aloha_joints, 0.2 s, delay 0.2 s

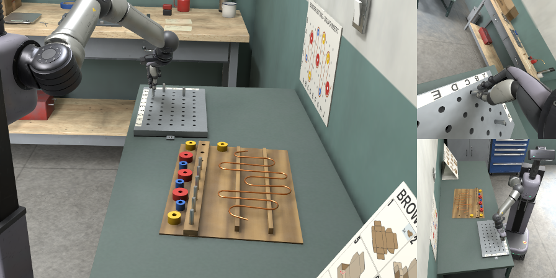R joints 118 -12 -33 76 -93 58 75, 607 -159 74, 0 0 -100, 69 72 0, 2, tips 13 30 105, 20 43 106, 5 46 105, -8 35 50. Torso joints 775. Base. Camera -938 -889 689, 86 29 -43, 34 -94 4
[2.063, -0.217, -0.568, 1.330, -1.621, 1.010, 1.306, 0.03, 0.013, 0.030, 0.105, 0.020, 0.043, 0.106, 0.005, 0.046, 0.105, -0.008, 0.035, 0.050, 0.775, 0.000, 0.000, 0.000]

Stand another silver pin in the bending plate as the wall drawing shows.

[2.035, -0.214, -0.561, 1.300, -1.611, 0.995, 1.308, 0.00, 0.014, 0.036, 0.103, 0.020, 0.043, 0.105, 0.005, 0.044, 0.104, -0.008, 0.035, 0.050, 0.775, 0.000, 0.000, 0.000]
